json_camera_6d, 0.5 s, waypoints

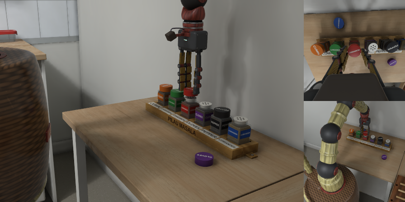R 126 -49 1080, 0 95 31, 51 26 -82, 47. Base. Camera 416, 1 -95 -31
{"arm": {"position": [0.126, -0.049, 1.080], "rotation": [0.858, -0.157, 0.488, 0.513, 0.264, -0.817], "gripper": 0.047}, "base": [0.000, 0.000, 0.000]}

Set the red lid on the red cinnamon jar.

{"arm": {"position": [0.126, -0.040, 1.083], "rotation": [0.862, -0.151, 0.483, 0.506, 0.272, -0.818], "gripper": 0.043}, "base": [0.000, 0.000, 0.000]}
